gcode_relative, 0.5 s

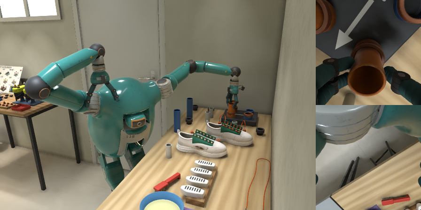R 180 -200 344, 0 0 -100, 0 100 0, 126, tips 0 -75 146, 12 74 147, -12 74 147. L 214 721 125, -2 -1 -100, 92 -38 -2, 35, tips 0 26 145, 12 -25 146, -12 -27 146. Base. Camera 1277 -635 710, -78 54 -32, 58 82 -3

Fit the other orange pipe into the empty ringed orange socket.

T2 G91 G1 X-0.3 Y0.2 Z-15.5 A0.0 B0.0 C0.0 S20.8
